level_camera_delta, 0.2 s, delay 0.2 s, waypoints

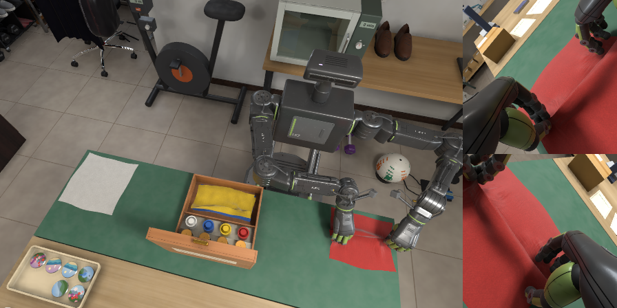R 444 1086 341, -2 99 12, 12 12 -99, 44, tips 15 20 124, 21 76 125, 4 83 124, -13 71 121, -28 75 109. L 615 1066 289, -2 100 -2, 56 3 83, 0, tips 18 -38 122, 22 -50 125, 7 -46 125, -13 -47 121, -28 -49 109. Base. Camera 1864, 1 84 54, 100 -1 0

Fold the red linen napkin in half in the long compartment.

R501503495501500500493t500505500i500494500m500502500r500492500l500492500 L500500500t501478489i498514493m497509495r500500500l500500500 B500500500
